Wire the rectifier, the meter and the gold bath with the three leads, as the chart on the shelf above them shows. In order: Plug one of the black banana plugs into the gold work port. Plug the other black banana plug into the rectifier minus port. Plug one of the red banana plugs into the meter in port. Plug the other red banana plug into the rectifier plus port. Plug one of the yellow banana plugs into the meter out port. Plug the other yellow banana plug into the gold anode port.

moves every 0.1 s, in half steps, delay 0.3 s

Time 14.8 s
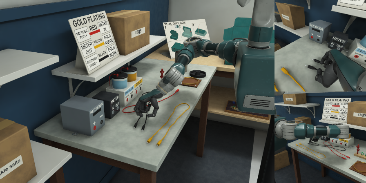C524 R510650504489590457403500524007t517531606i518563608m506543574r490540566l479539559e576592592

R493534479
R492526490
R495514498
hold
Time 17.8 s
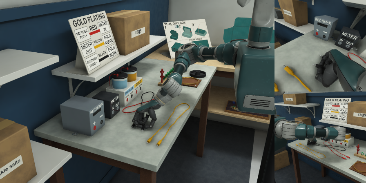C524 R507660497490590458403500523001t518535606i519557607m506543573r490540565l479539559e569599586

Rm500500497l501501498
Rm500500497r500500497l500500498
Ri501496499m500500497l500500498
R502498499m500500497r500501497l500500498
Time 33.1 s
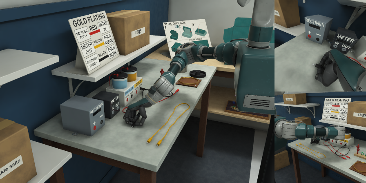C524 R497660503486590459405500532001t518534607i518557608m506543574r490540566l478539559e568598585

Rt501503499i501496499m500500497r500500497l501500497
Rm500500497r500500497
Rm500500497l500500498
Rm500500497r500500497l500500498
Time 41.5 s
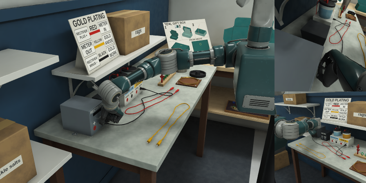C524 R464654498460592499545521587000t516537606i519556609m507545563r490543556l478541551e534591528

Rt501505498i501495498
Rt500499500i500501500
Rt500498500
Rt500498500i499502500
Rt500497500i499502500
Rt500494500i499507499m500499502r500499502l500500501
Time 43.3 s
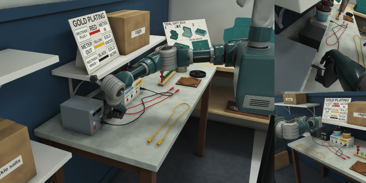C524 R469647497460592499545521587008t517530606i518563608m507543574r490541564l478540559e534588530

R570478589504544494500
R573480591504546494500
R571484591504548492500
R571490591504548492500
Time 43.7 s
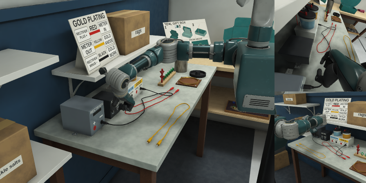C524 R480643511464593511565517574008t517530606i518563608m507543574r490540566l479539560e536582541

R571496591505550492500
R572498593505552492500
R571502591505552492500
R571504591504552494500
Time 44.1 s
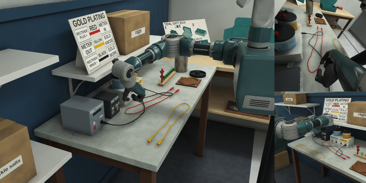C524 R495641531473593523586513549008t517530606i518563608m507543574r490540566l479539560e542581558

R570504594504552494500
R570504594504550492500e547414541
R569504592505550492500e542402529
R571500596506554494500e553444541
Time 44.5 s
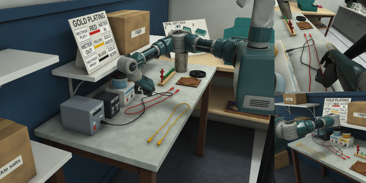C524 R510641551488593534599508514008t517530606i518563608m507543574r490540566l479539560e552579572

R573510597504550494500
R571514596504546494500
R569518592504542494500
R566520589504538494500
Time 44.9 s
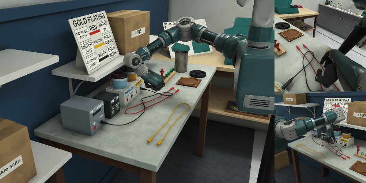C524 R525642570506592538598503479008t517530606i518563608m507543574r490540566l479539560e562566582

R561522580503530497500
R552520566503524497500
R536514547503518497500
R523508530501512497500
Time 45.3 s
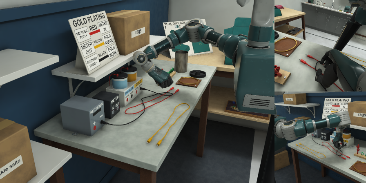C524 R541647592521591537586500449008t517530606i518563608m507543574r490540566l479539560e579571594

R512504515502506499500
R506502504
hold
hold
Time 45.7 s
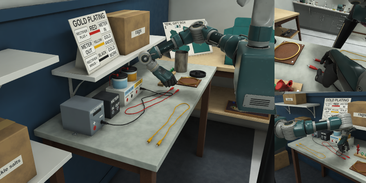C524 R547649599526590535581499441008t517530606i518563608m507543574r490540566l479539560e584573596

R502498499
hold
hold
hold
R513510506500504500500
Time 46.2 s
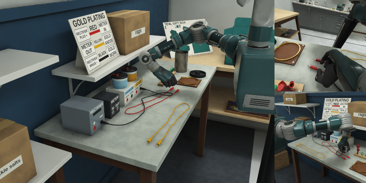C524 R547649600526590536581500441008t517530606i518563608m507543574r490540566l479539560e584573596

R523522515501508502500
R526536520501508502500
R521540516499506503500
R512534509500504500500
R505526502500502500500
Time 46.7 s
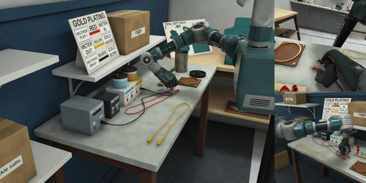C524 R551654602527590535578501438008t517530606i518563608m507543574r490540566l479539560e587575597

R502514499
R504506499
hold
hold
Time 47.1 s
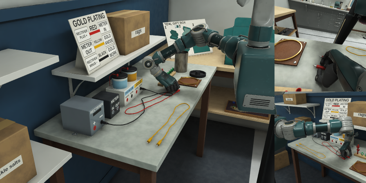C524 R552659604528590534577500437008t517530606i518563608m507543574r490540566l479539560e586577597

R501500497
Rt500503500i500498500
Rt500505500i500496500
hold
Ri501496500
Rt500502500i501496500
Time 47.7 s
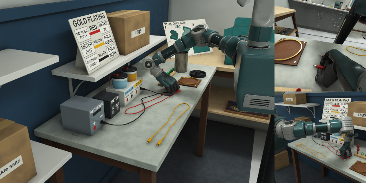C524 R552659604528590534577500437006t518532606i518562607m507543574r490540566l479539560e587577598

Rt500499500i500499500
Rt500503498i500496498m500500498r500501498l500500498
Rt500507496i501492496m500500497r500500497
Rt501509496i502491496m500500497r500500497l501500497
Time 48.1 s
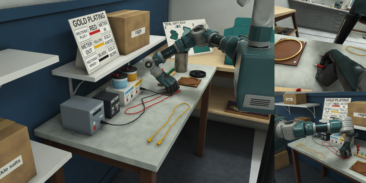C524 R552659604527590534577500437001t518535606i519558608m507543574r490540566l479539560e587577598

R501498497t500506498i501494498m500500497r500500497
Rt500503499i500497499m500500497r500500497l501501497
Rm500500497r500500497
Rm500500497r500500497l500500498
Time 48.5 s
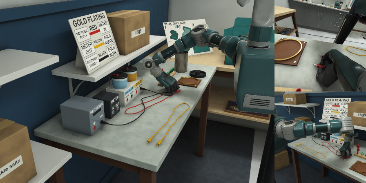C524 R552660604527590534577500437000t518535605i519556607m507543571r490540563l479539557e587577598

R501494497m500500497l500500498
R496474495501494502500
R490450489501486502500m500501498r500501499l500501498
R476446475499466504500
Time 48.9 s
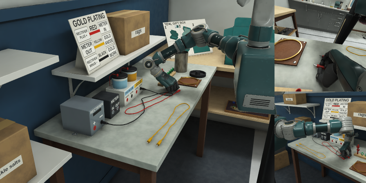C524 R552659604527590534577500437000t517535606i519557607m507544567r490540560l479540554e587577598

R465456462498450507500
R457464456498440507500r499501499l500501499
R455466459498438507500t501505498i501496498m500500499
R455468459498438507500t501504498i501497498
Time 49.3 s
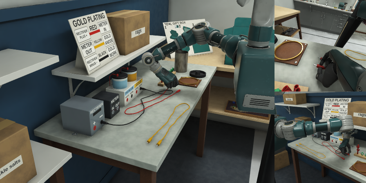C524 R548651601519591537587502450001t517535606i519557607m507545564r491541558l479540552e587572597

R455466459498438507500i501496498r500501499e483470487
R455468457499438509500
R453470451499438509500r500501499
R448474438499438509500i500497499
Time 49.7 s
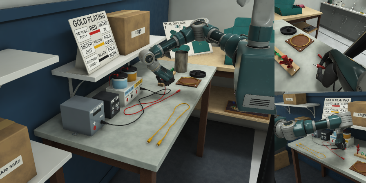C524 R539645594500592539599506487001t518535606i519557607m507545564r490542557l478541551e584569596

R441478425498438507500
R438488412498446507500
R437498402498454507500e441488460
R441508394498462505500e430490448
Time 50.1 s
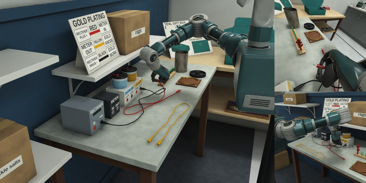C524 R526639582475592532592512536001t518535606i519557608m507545563r490543556l478541551e578563591

R443512389499470504500e427500444
R445516388499476504500t500503499i501496498e424510436
R446518390499476503500
R446516390497476503500
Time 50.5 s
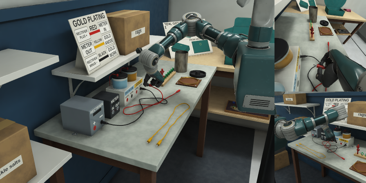C524 R513639561464591520576516563001t518535606i518557608m507545563r490543556l478541551e564561581

R447516389497476503500
R447516389499476504500t501504498
R446520396499478504500
R444532416499480504500
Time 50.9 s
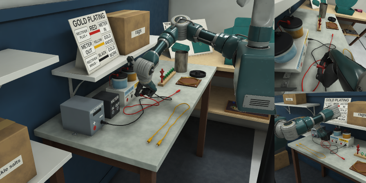C524 R501643538459590513564518575001t517535606i519556607m507545563r490543556l478541551e549564566

R446540443499482503500t501505498
R457540475499486503500i501495497
R471530498499492503500t501507497i501494497
R487516505i501493496
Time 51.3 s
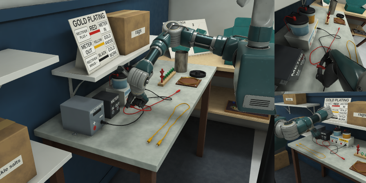C524 R489648519455589506551520583001t518535606i519556608m507545563r490543556l478541551e540570551

R496506501t500504498i500496498m500501499
R499502498500498500500t500503498i500497498
hold
Rm500500501
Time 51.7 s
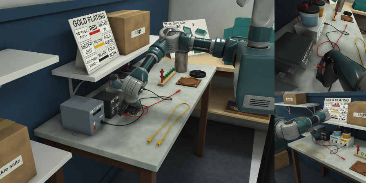C524 R483654517455589504547521586000t518535606i519556608m507545563r490543556l478541551e539572550

hold
hold
R496498499500506500500
R488498502497510499500
R482498504497508499500
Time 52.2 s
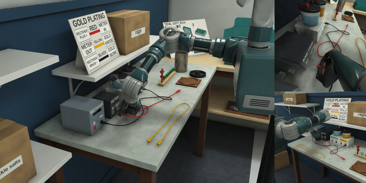C524 R483654517455589503546521586001t517535606i519557607m507545563r490543556l478541551e539573550

R481498507
R483498506
R487498505
R491500503
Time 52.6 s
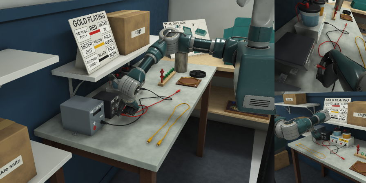C524 R481654518455589504551521584001t517535606i519557607m507545563r490543556l478541551e539573549

R492500503
hold
hold
Rt501504499i501495498
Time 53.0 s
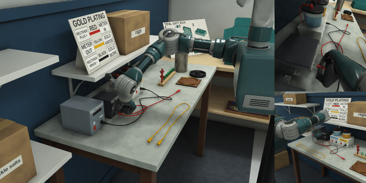C524 R477654520455589504551521584001t517535606i519557607m507545563r490543556l478541551e538574548

Rt501503499i501496498
R499498498
Rt501505498i501495497
Rt501506498m500500499
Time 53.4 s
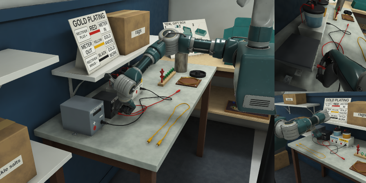C524 R477654520455589504551521584001t517535606i519556607m507545563r490543556l478541551e538574548

Rt501507497i501494496
Rt502510496i502491495
R499498498t503516491i503485490m500499501r500500501l500500501
R497496499t503520487i504481486
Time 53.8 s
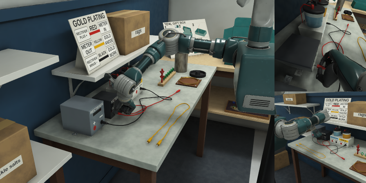C524 R477654520455589504551521584001t517535606i519556607m507545563r490543556l478541551e538574548

R493496498r500501500
R490496502t503521487i504480486m500500499l500500499
R488496502t504521487
R487496505i505479485m500501499r500500499
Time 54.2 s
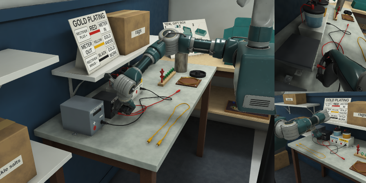C524 R477654520455589504551521584000t517536606i519557608m507544564r490543557l478541552e538574548

R487496505
R485496505
R483496506
R481496507
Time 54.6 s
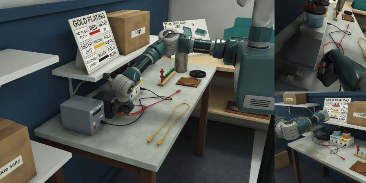C524 R476653520456590504551521584000t516537606i518557609m507545563r490543556l478541551e538574547

R480496509
R480496509
R479496507
R483496506
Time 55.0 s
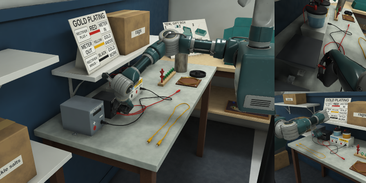C524 R474654521456590504551521584000t515538605i518558609m507545562r490543556l478541551e538575547

hold
hold
hold
R492496503
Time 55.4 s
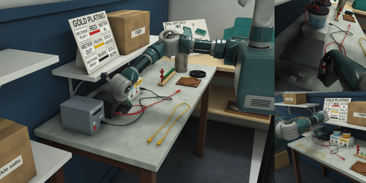C524 R473654521456590504551521584000t514538605i518558609m507545562r490543556l478541551e538575546

R500496500
R506496498
R509496495
R509496495
hold
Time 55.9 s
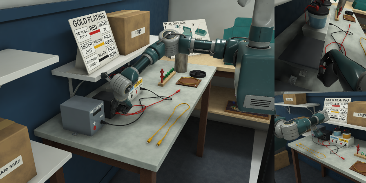C524 R473654521455589504550521584000t514538605i518558609m507545562r490543556l478541551e538575547

hold
R503498497
Rt504520486
hold
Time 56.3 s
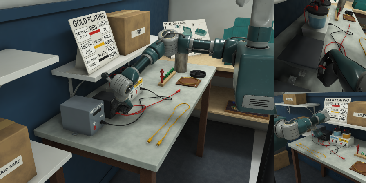C524 R474654521455589504550521584000t516538606i518557609m507545562r490543556l478541551e538574547

hold
Rt503517489i504482487
Rt502508496i502492496
Rt500499500i499500500
Ri499501500
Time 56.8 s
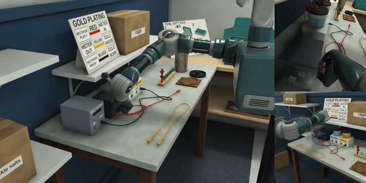C524 R474654521455589504550521584000t516538606i518557609m507545562r490543556l478541551e538575547

Rt500498500i499502500
Rt500497500i500502500
Rt500495500i500505499m500500501
Rt501496500i500505498m500499505r500500503l500499501
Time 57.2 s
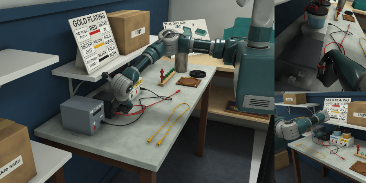C524 R474653521455589504551521584001t516536606i518559610m507545562r490543556l478541551e538574547

Rm500499506r500497506l501498505
Ri500500499m500500506r500499504l501499504
R502498499i500499500m499500506r500498505l501499503
R506492498m499499505r500499505l500501503
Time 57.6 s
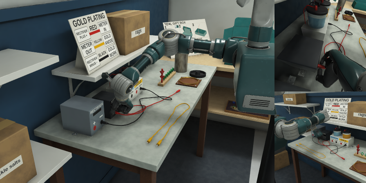C524 R474653521455589504551521584008t517532606i518564608m507544567r490542559l478540553e538575547

R509482495t501499500r500498503l500500503
R514470491r500500502
R520462491502502499500m500500501l500500502
R532466506501512497500
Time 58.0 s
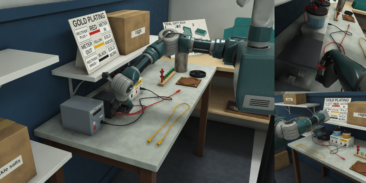C524 R475653521455589504551521584007t517531606i518564608m506544573r490540565l478540557e538574548

R543476525501524497500l501500501
R560480549502538495500
R576478564502550493500l501499501
R586478573503558490500e530486555
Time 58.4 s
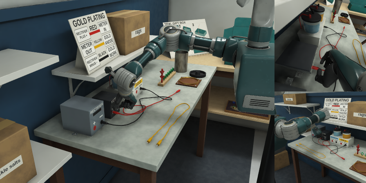C524 R481646522457590508558520579008t518531606i518564608m506543574r490540566l478540559e540569551

R588480574503560490500e532470548
R587486575503562490500e537472550
R587490575503562490500e543492559
R585498576503562490500e546508564
